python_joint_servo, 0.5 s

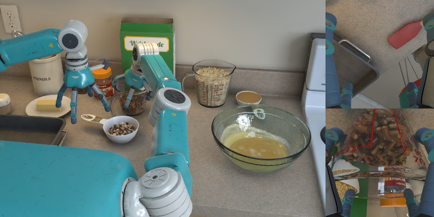R joints 93 16 -55 29 -98 69 119, 702 -47 78, 36 35 -86, -5 93 36, 115, tips 0 -64 123, 64 0 123, 0 65 123, -66 0 123. L joints 106 31 -62 86 -74 104 -9, 418 22 184, 0 0 -100, 0 -100 0, 126, tips 0 73 123, 73 0 123, 0 -73 123, -73 0 123. Torso joints 395. Camera -552 -389 811, 83 15 -53, 17 -99 -2
right.servo_j([1.617, 0.280, -0.952, 0.502, -1.717, 1.210, 2.083])
right.gripper.move(0.115)
right.move_thumb(0.000, -0.064, 0.123)
right.move_index(0.064, 0.000, 0.123)
right.move_middle(0.000, 0.065, 0.123)
right.move_ring(-0.066, 0.000, 0.123)
left.servo_j([1.845, 0.535, -1.082, 1.503, -1.294, 1.820, -0.149])
left.gripper.move(0.126)
left.move_thumb(0.000, 0.073, 0.123)
left.move_index(0.073, 0.000, 0.123)
left.move_middle(0.000, -0.073, 0.123)
left.move_ring(-0.073, 0.000, 0.123)
torso.move(0.395)

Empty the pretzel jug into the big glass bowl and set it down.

right.servo_j([1.620, 0.267, -0.951, 0.476, -1.715, 1.205, 2.069])
right.gripper.move(0.093)
right.move_thumb(0.000, -0.027, 0.123)
right.move_index(0.007, 0.000, 0.114)
right.move_middle(0.000, 0.007, 0.114)
right.move_ring(-0.007, 0.000, 0.114)
left.servo_j([1.845, 0.534, -1.083, 1.500, -1.295, 1.821, -0.151])
